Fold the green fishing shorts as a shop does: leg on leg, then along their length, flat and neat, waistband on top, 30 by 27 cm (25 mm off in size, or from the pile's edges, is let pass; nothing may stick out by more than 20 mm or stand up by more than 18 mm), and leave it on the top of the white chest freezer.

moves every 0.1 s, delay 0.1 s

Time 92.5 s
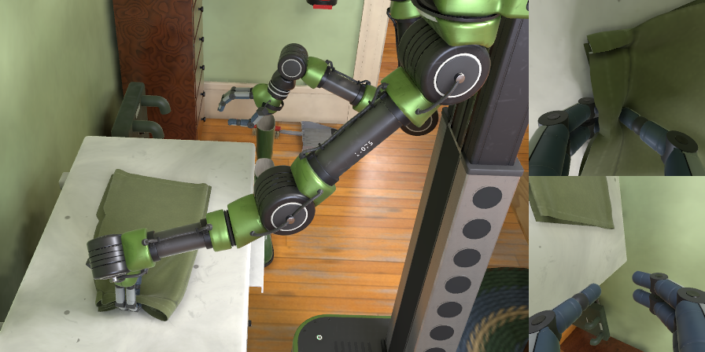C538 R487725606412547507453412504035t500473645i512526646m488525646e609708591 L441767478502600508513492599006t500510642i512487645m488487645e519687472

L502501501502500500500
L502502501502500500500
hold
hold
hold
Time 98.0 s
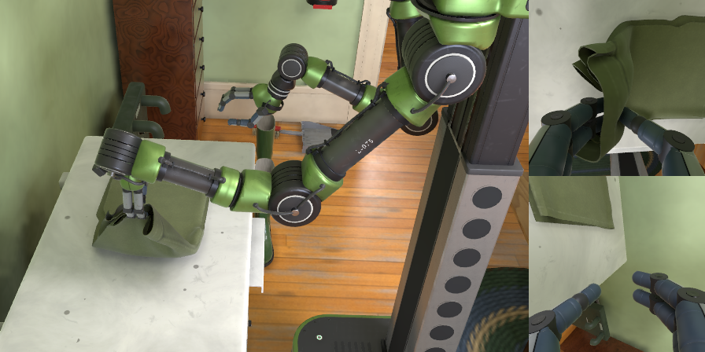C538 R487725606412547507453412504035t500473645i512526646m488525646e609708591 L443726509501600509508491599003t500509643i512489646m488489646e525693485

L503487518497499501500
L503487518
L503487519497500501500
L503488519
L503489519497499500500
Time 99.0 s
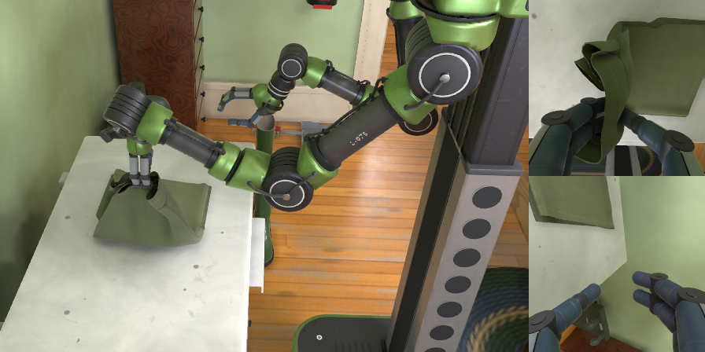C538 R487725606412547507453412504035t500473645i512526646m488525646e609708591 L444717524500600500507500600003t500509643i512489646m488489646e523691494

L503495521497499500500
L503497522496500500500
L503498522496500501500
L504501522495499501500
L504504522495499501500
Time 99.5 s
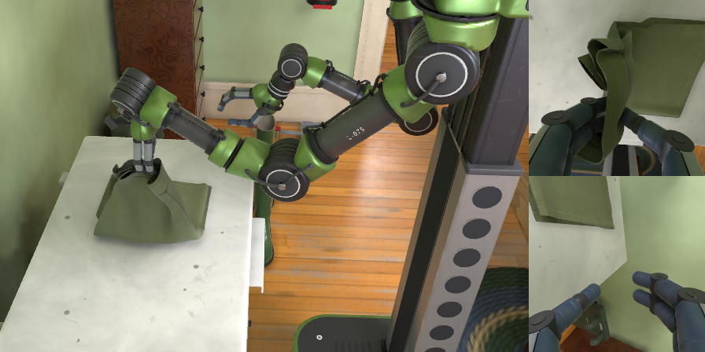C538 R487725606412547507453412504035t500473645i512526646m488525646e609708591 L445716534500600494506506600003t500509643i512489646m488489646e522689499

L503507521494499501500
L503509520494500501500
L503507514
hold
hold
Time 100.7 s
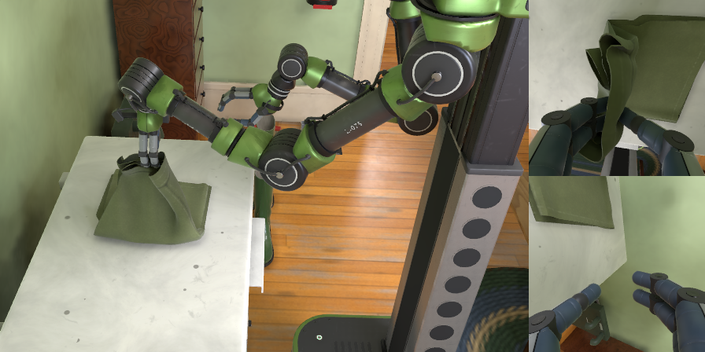C538 R487725606412547507453412504035t500473645i512526646m488525646e609708591 L445719543499599486505514599003t500509643i512489646m488489646e523688506

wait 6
L501503504498499500500
L502507508497499500500
L502510511496499500500
L502510512496500501500
L502510512496500501500
L503510512496500501500
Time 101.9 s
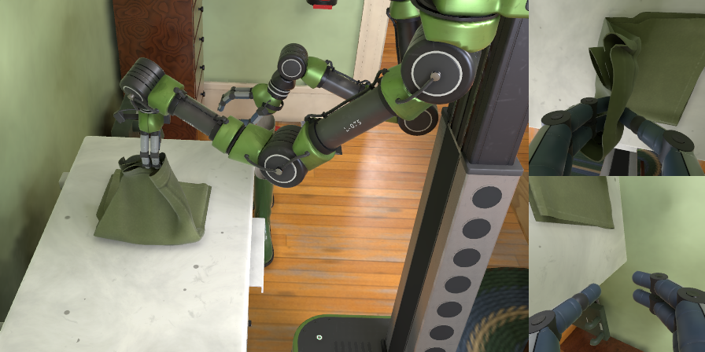C538 R487725606412547507453412504035t500473645i512526646m488525646e609708591 L445722546499598482504518598003t500509643i512489646m488489646e523687508

L503510512496499501500
L503510512496499501500
L502511512496500500500
L502511512496500500500
L502511512496500500500
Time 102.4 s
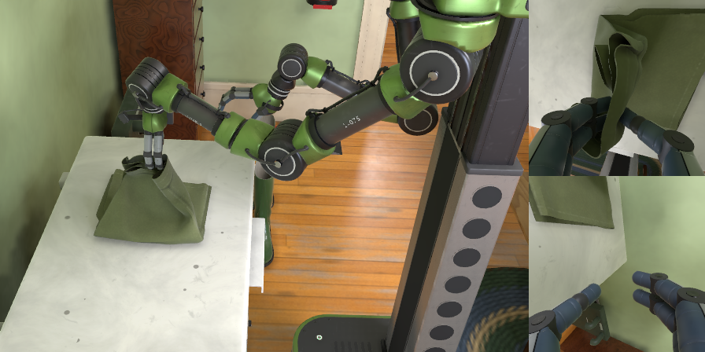C538 R487725606412547507453412504035t500473645i512526646m488525646e609708591 L446727551499597476503524597003t500509643i512489646m488489646e523686512

L503510511496499501500
L502506507
hold
hold
hold
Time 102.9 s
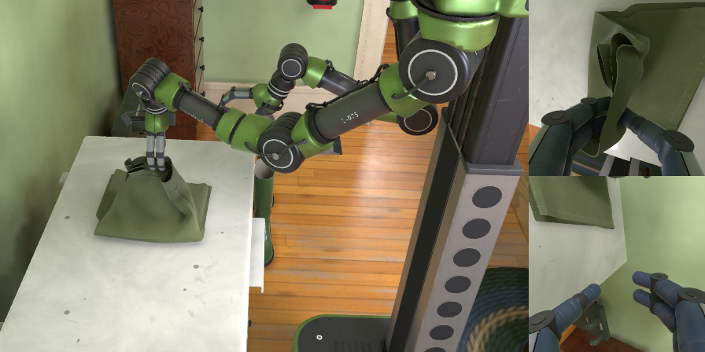C538 R487725606412547507453412504035t500473645i512526646m488525646e609708591 L446731555499596471503529596003t500509643i512489646m488489646e523684515

hold
hold
hold
L501499499
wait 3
L501499498
L501499497 B500499500
L501499496 B500497500
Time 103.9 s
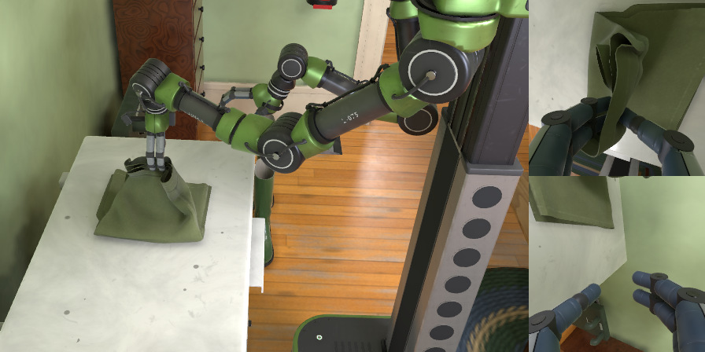C538 R487725606412547507453412504035t500473645i512526646m488525646e609708591 L446731555499596471503529596003t500509643i512489646m488489646e523684515

L501499495 B500495500
L501499494 B500494500
L501499492499500500500 B500493500
L501499490 B500492500
L501499488 B500491500
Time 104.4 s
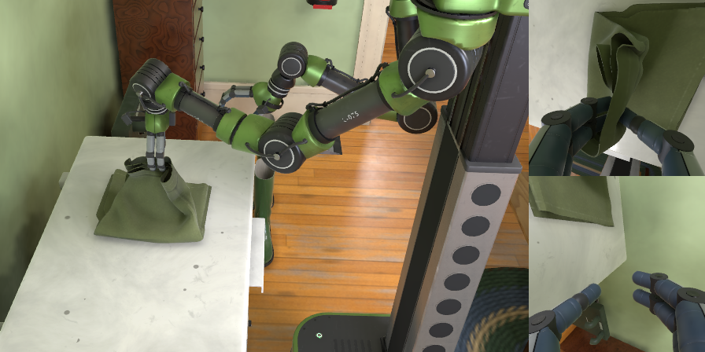C538 R487725608412547507453412504035t500473645i512526646m488525646e609708594 L446731556499596471503529596003t500509643i512489646m488489646e523685517

L501499487 B500491500
L500499486 B500489500
L500499485 B500488500
L500499484 B501487500
L501499483 B501486500
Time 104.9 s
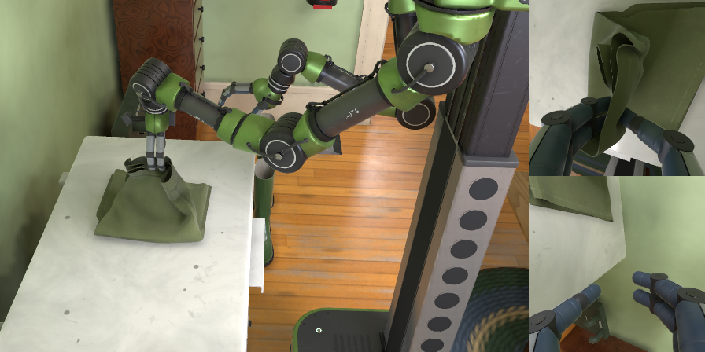C538 R487725614412547507453412504035t500473645i512526646m488525646e609708599 L446732555499596470503530596003t500508643i512489646m488489646e524687519

L501499481 B500485500
L501499480 B500485500
L501498480 B500485500
L501499479 B500484500
L500499479 B500483500
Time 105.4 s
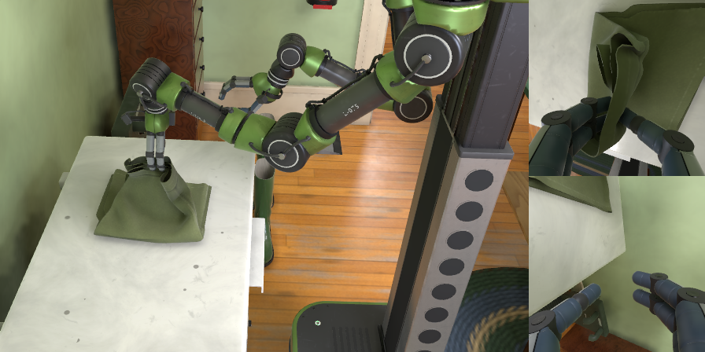C538 R486725622412547507453412504035t500473645i512526646m488525646e609708607 L446731556499596470503530595003t500508643i512489646m488489646e525689523

L501499479 B500483500
L501499479 B500483500
L501499478 B500482500
L501499477 B501482500
L500499478 B501483500
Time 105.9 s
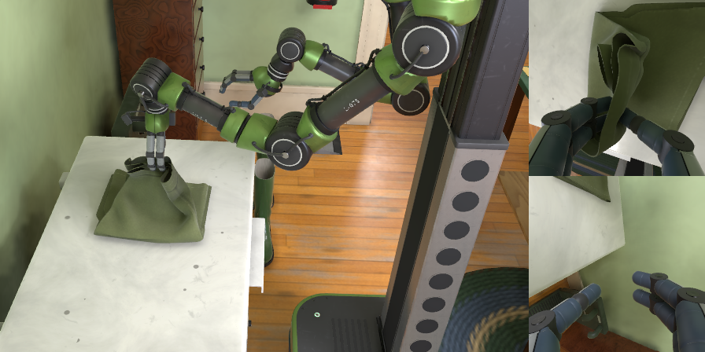C538 R486725631412547507453412504035t500473645i512526646m488525646e609708616 L446731556499596471503530596003t500508643i512489646m488489646e526692528

L500500478 B500483500
L500499478 B500483500
L501498478 B500483500
L501498479 B500484500
L501499479 B500484500
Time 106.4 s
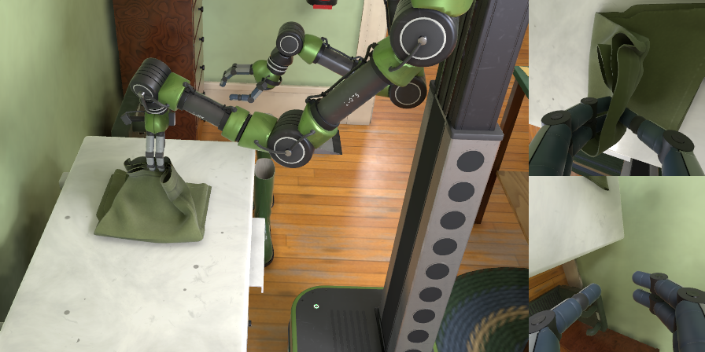C538 R486725640412547507453412504035t500473645i512526646m488525646e609708625 L446731555499596471503529596003t500508643i512489646m488489646e527694533

L501500480 B500485500
L501500481 B500485500
L500499482 B500486500
L501498484 B500487500
L501499485 B500489500
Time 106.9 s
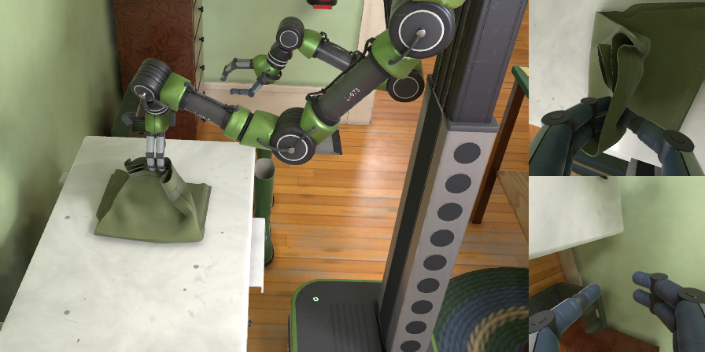C538 R486725648412547507453412504035t500473645i512526646m488525646e609708633 L446732555499596470503530595003t500508643i512489646m488489646e528695537

L501499486 B500490500
L500499486 B501490500
L501499488 B501491500
L501499490 B500492500
L501500492 B500494500
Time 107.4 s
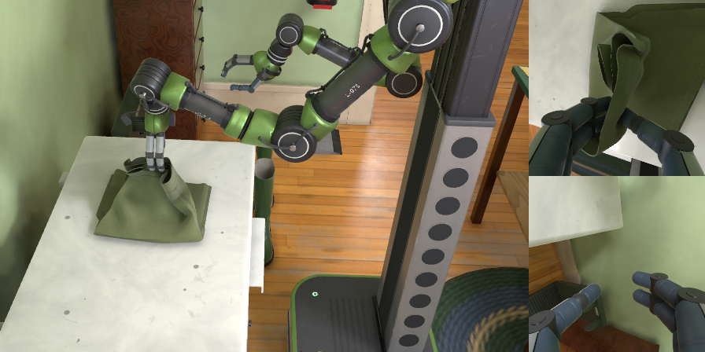C538 R486725653412547507453412504035t500473645i512526646m488525646e608708638 L446731555499596470503530595003t500508643i512489646m488489646e528695541

L501499493 B500495500
L501499494 B500496500
L501499495
hold
hold
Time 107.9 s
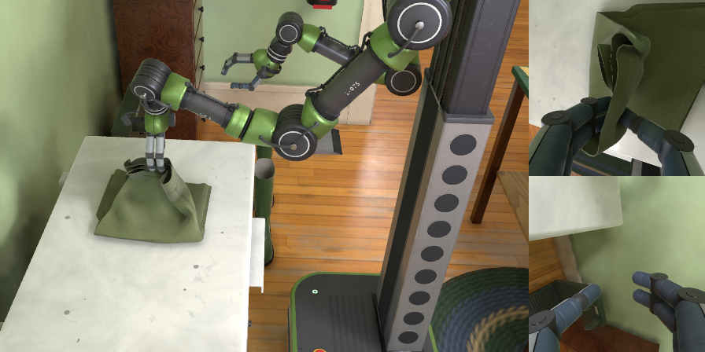C538 R486725656412547507453412504035t500473645i512526646m488525646e609708641 L446731554499596470503530595003t500508643i512489646m488489646e529696542

hold
hold
hold
L502500504499500500500
L502502508497500500500
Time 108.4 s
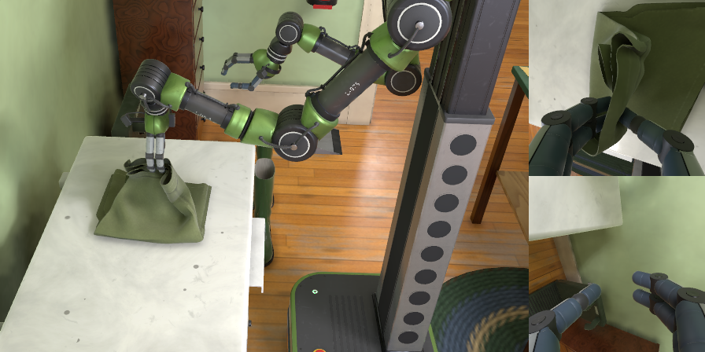C538 R486725655412547507453412504035t500473645i512526646m488525646e609708641 L446731554499595470503530595003t500508643i512489646m488489646e529696542

L502503511496500500500
L502504511496500501500
L502504511496499501500
L502504511496499501500
L502503512496500500500
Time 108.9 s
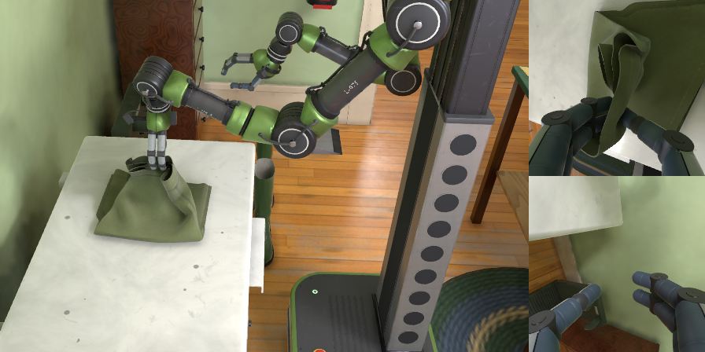C538 R486725656412547507453412504035t500473645i512526646m488525646e609708641 L446733558499594465502535594003t500508643i512489646m488489646e529696544

L502503511496500500500
L502504512496500500500
L502504511
L502503511497500501500
L502503511496500501500
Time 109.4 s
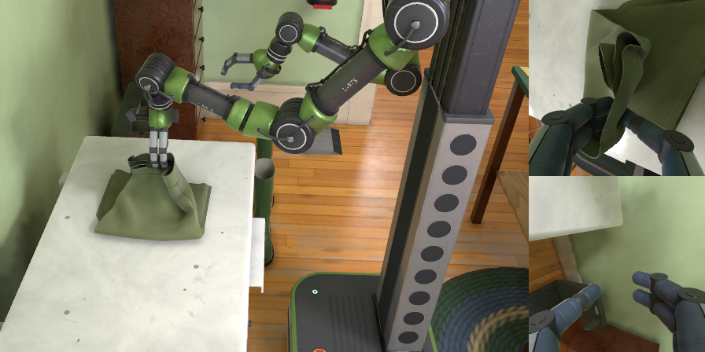C538 R486725656412547507453412504035t500473645i512526646m488525646e609708641 L447735563499592460502540592002t500508643i512489646m488489646e529695548

L503504511496500501500
L502504512496499500500
L502503512496499500500
L502503511496499500500
hold
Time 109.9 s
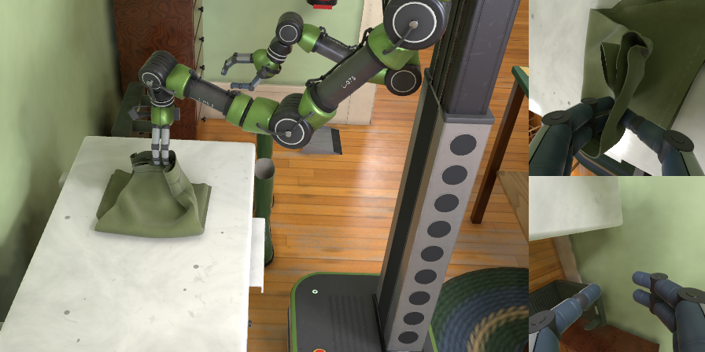C538 R486725656412547507453412504035t500473645i512526646m488525646e609708641 L447737568500589454501546589002t500508643i512489646m488489646e528694551

L502501503
hold
hold
hold
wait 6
L501503502499500500500
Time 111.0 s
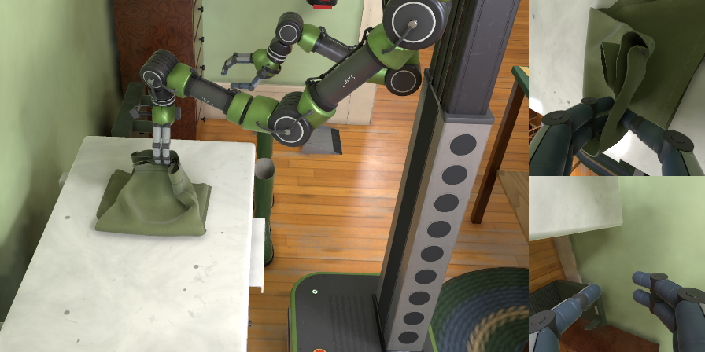C538 R486725656412547507453412504035t500473645i512526646m488525646e609708641 L447738569500588453501547588002t500508643i512489646m488489646e528693552

L502506505498500500500
L502509507497500501500
L502510508497500501500
L502510507497500501500
L502510507497500500500
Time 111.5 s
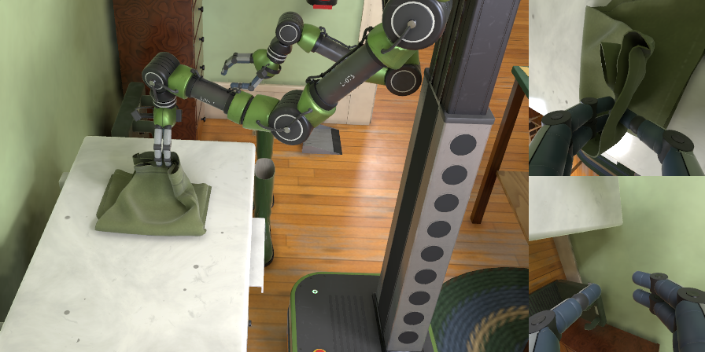C538 R486725656412547507453412504035t500473645i512526646m488525646e609708641 L447741572499587450501550587002t500508643i512489646m488489646e528693554

L502510507497500500500
L502510507
L502510507498500501500
L502511506497500501500
L502511506497500501500
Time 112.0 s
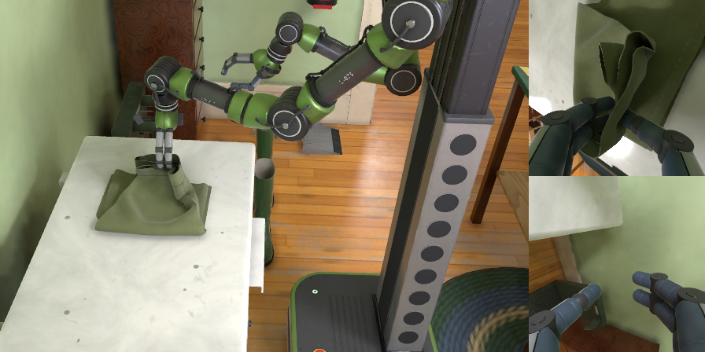C538 R486725656412547507453412504035t500473645i512526646m488525646e609708641 L448746575499585447501553585002t500508643i512489646m488489646e528692556

L502511506497500500500
L502510507498500500500
L502510507498500500500
L502510506498500501500
L502510506497500501500
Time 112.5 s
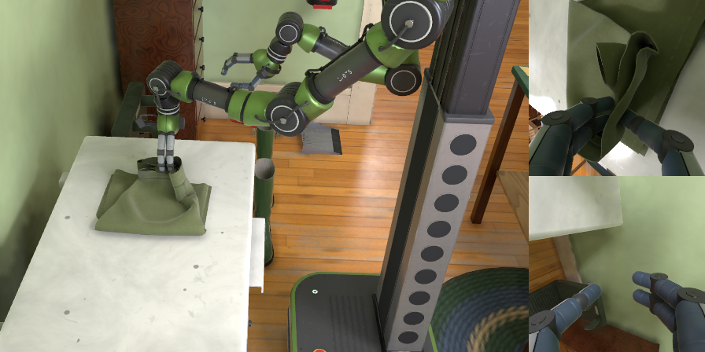C538 R486725656412547507453412504035t500473645i512526646m488525646e609708641 L448751578500582443501557582002t500508643i512489646m488489646e527691559

L502510505497500501500
L502510505497500500500
L502510505497500500500
L502509505
L502509505498500501500
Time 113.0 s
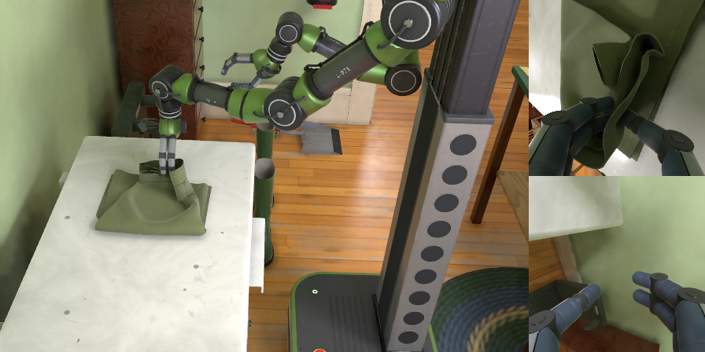C538 R486725656412547507453412504035t500473645i512526646m488525646e609708641 L448755580499579439500561579002t500508643i512489646m488489646e526689562

L503509504498500500500
L502509504497500500500
L502508503497500500500
L501506502
hold
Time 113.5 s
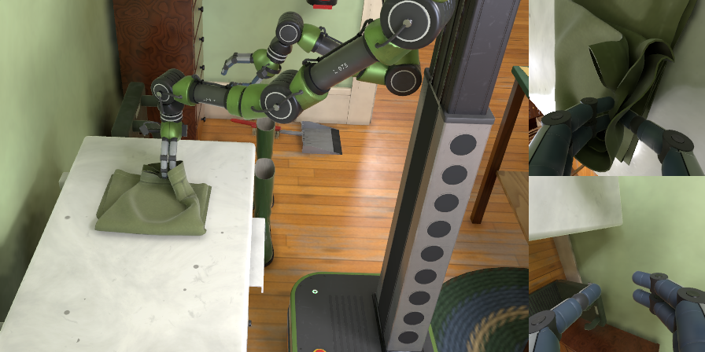C538 R486725656412547507453412504035t500473645i512526646m488525646e609708641 L449759582500577436501564577002t500508643i512489646m488489646e524686565

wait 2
Li500511496
L501498500501500500500t500497498i500505498m500505498
L501498500502500500500t500510501i500493500m500493500
L501498500t500520503i500484501m500484501
L501498500502500500500t500520503i500483501m500483501
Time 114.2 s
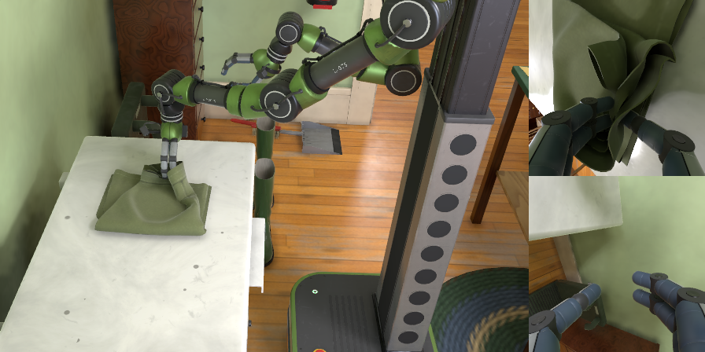C538 R486725656412547507453412504035t500473645i512526646m488525646e609708641 L449760583499577437501563577005t500510643i512488646m488488646e523686565

L501498500502500500500t500515502
L501498500502500500500t500506500i500495500m500495500
L502498499502500500500t500501500
L502498500502500500500
L501498500502500500500t500499500
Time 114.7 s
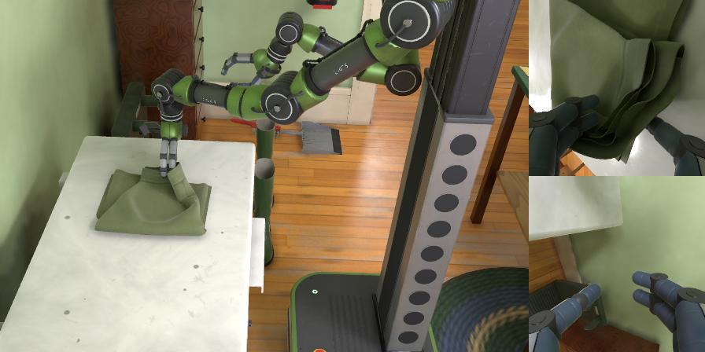C538 R486725656412547507453412504035t500473645i512526646m488525646e609708641 L449759583499579439501561579041t500530646i512472647m488472647e524686564

L501498500502500500500
L501498500502500500500
hold
hold
hold
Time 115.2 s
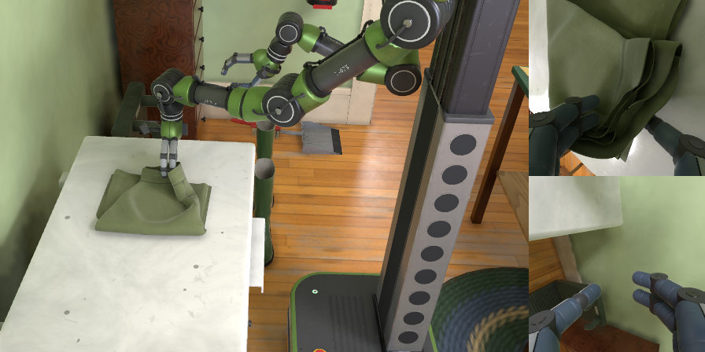C538 R486725656412547507453412504035t500473645i512526646m488525646e609708641 L449759583499581441501559581040t500530646i512472647m488472647e525687563

L503499501
L505499503
L507499504
L508499504
L508500504
L508500504
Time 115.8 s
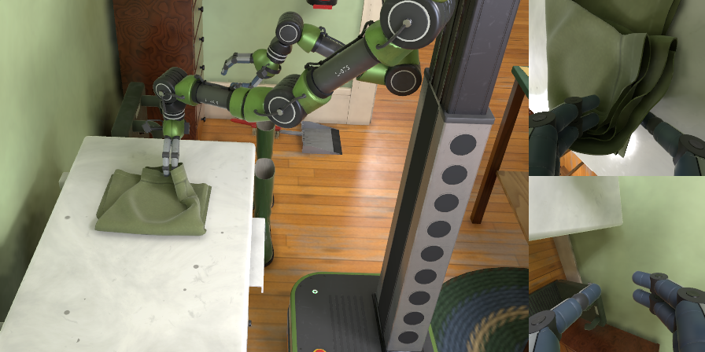C538 R486725656412547507453412504035t500473645i512526646m488525646e609708641 L450759585499581441501559581040t500530646i512472647m488472647e526688564

L508499503
L509499503
L509499503
L510499503
L510500502
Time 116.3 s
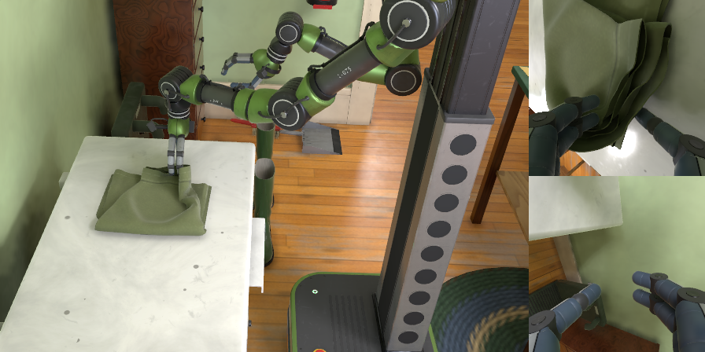C538 R486725656412547507453412504035t500473645i512526646m488525646e609708641 L453759587499581441501559581040t500529646i512472647m488472647e529690564

L510500501
L510500501
L510500501
L511500501
L511500501
